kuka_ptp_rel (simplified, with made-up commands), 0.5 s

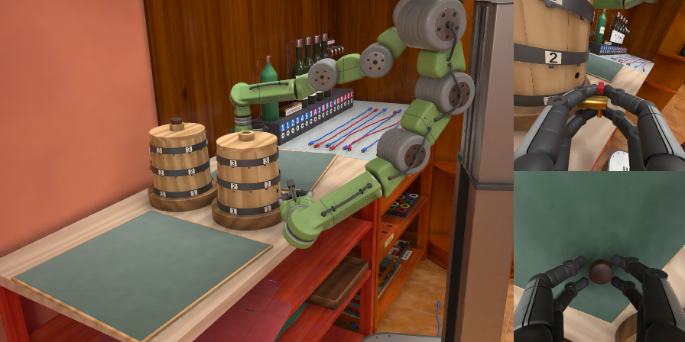R joints 8 37 25 20 30 -99 -89, 641 -279 45, 0 0 -100, -36 93 0, 35, tips 18 -26 146, 18 25 147, -18 25 147, -18 -25 147. L joints 33 -18 46 41 125 -136 38, 407 131 83, 18 -97 -14, -96 -21 20, 2, tips 18 11 146, 18 -8 147, -18 -9 146, -18 10 146. Torso joints 828. Base. Camera 241 1422 643, 19 -92 -34, -98 -19 -5

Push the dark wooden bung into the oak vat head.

R: PTP_REL {A1 0.01, A2 0.22, A3 -0.31, A4 -0.08, A5 -0.10, A6 0.22, A7 -0.11}
R: GRIP(20.7)
R: SET_thumb({thumb_x 0.0, thumb_y 7.5, thumb_z 0.3})
R: SET_index({index_x 0.0, index_y -5.6, index_z -0.3})
R: SET_middle({middle_x 0.0, middle_y -5.4, middle_z -0.1})
R: SET_ring({ring_x 0.0, ring_y 5.2, ring_z -0.3})
L: PTP_REL {A1 -0.59, A2 0.41, A3 0.76, A4 -0.82, A5 2.16, A6 -2.04, A7 1.03}
L: GRIP(0.0)
